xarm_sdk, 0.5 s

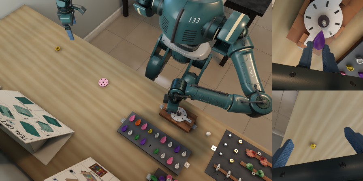R 360 -481 216, 1 0 -100, 76 65 1, 110. L 376 157 68, 0 0 -100, 93 37 0, 21. Base. Camera 806 255 962, -40 -29 -87, -59 81 1
right.set_servo_cartesian([359.9, -480.7, 216.1, 179.6, 0.6, 130.4])
right.set_gripper_position(850)
left.set_servo_cartesian([375.8, 157.0, 68.4, 179.8, 0.3, 112.0])
left.set_gripper_position(163)
base.move(0.0, 0.0, 0.0)

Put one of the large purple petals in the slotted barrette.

left.set_servo_cartesian([377.1, 156.0, 56.0, 179.9, 0.3, 112.0])
left.set_gripper_position(125)
base.move(0.0, -0.1, 0.0)
